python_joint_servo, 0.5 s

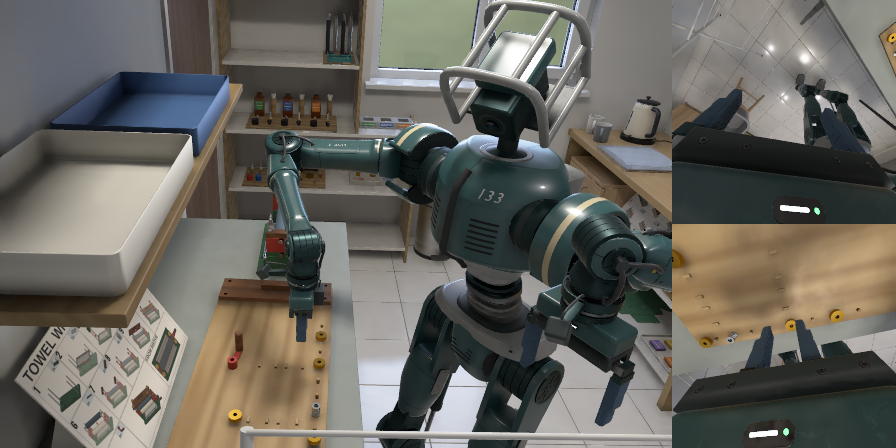R joints 90 42 -109 115 -98 73 107, 389 -152 118, 0 0 -100, -54 -84 0, 32. L joints 19 104 6 121 115 -104 33, 298 388 371, 0 0 -100, 0 -100 0, 110. Torso joints 486. Base. Camera 864 690 887, -48 -74 -47, -85 53 4
right.servo_j([1.575, 0.730, -1.897, 2.010, -1.710, 1.281, 1.868])
right.gripper.move(0.032)
left.servo_j([0.328, 1.814, 0.102, 2.117, 2.005, -1.808, 0.571])
left.gripper.move(0.110)
torso.move(0.486)
base.move(0.000, 0.000, 0.000)

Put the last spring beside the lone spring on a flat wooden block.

right.servo_j([1.449, 0.354, -1.856, 1.682, -1.725, 1.260, 1.945])
left.servo_j([0.330, 1.813, 0.100, 2.118, 2.005, -1.808, 0.572])
